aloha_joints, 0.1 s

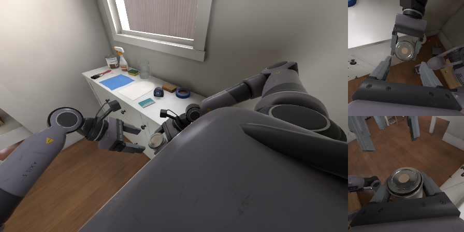R joints 80 88 -113 131 -89 18 -30, 349 -233 864, 41 65 -65, 84 -53 -1, 75. L joints 65 -6 -65 72 -89 77 -51, 372 -175 938, -34 -61 -72, -87 49 1, 76. Torso joints 360. Camera 112 -64 1290, 47 -57 -68, -77 -64 0
[1.133, -0.099, -1.143, 1.252, -1.550, 1.343, -0.891, 0.81, 1.388, 1.531, -1.978, 2.279, -1.545, 0.306, -0.526, 0.80, 0.360]

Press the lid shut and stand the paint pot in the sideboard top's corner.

[1.164, -0.034, -1.103, 1.282, -1.506, 1.396, -0.904, 0.85, 1.386, 1.651, -2.008, 2.270, -1.073, 0.232, -1.033, 0.65, 0.360]
